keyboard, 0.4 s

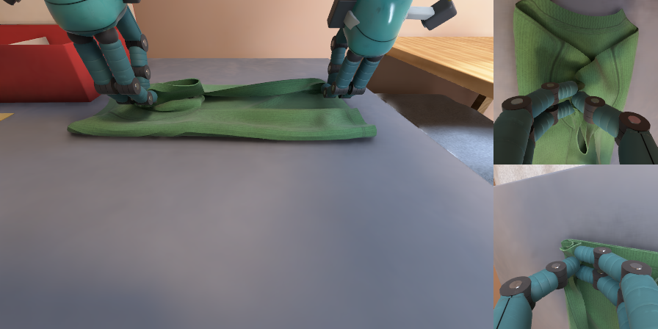R 140 112 355, 0 84 54, 1 54 -84, 0, tips 0 -4 142, 12 7 144, -12 6 144. L -138 98 285, 0 93 37, 0 -37 93, 0, tips 0 5 143, 12 -6 145, -12 -7 145. Base. Head 0 38. Camera 941, 0 62 79, 100 0 0

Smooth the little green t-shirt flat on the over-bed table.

R> d1 w1 k5 e1 thumb 0 -14 8 index 0 11 6 middle 0 11 5 L> r1 w1 k3 z3 thumb 0 25 11 index 0 -19 7 middle 0 -20 8
